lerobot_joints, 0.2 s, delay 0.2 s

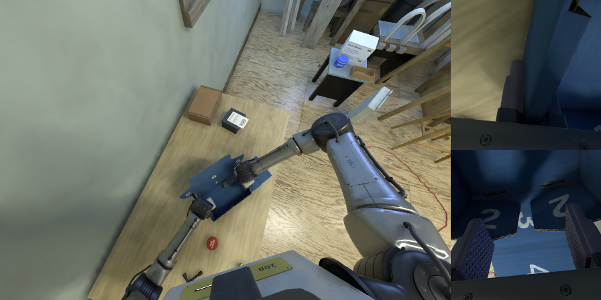R joints 66 30 -125 108 49 -58 -11, 327 -133 90, 0 -1 -100, 94 34 0, 72. L joints -6 16 -46 106 6 -90 68, 241 80 38, 0 0 -100, 34 -94 0, 9. Torso joints 513. Base. Camera 214 -14 876, 35 -9 -93, -25 -97 0
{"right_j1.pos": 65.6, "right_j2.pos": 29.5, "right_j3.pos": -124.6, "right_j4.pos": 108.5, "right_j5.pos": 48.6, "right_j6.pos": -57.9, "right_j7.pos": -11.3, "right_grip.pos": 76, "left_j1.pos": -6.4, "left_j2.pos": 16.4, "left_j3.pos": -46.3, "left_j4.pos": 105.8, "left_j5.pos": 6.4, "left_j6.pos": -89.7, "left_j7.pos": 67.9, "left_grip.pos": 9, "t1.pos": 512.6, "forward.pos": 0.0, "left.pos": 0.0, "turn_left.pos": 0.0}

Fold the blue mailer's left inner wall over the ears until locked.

{"right_j1.pos": 65.5, "right_j2.pos": 29.6, "right_j3.pos": -124.6, "right_j4.pos": 108.3, "right_j5.pos": 48.7, "right_j6.pos": -57.6, "right_j7.pos": -11.5, "right_grip.pos": 76, "left_j1.pos": -6.5, "left_j2.pos": 16.2, "left_j3.pos": -46.4, "left_j4.pos": 103.6, "left_j5.pos": 6.2, "left_j6.pos": -87.7, "left_j7.pos": 67.8, "left_grip.pos": 9, "t1.pos": 510.4, "forward.pos": 0.1, "left.pos": 0.0, "turn_left.pos": 0.0}
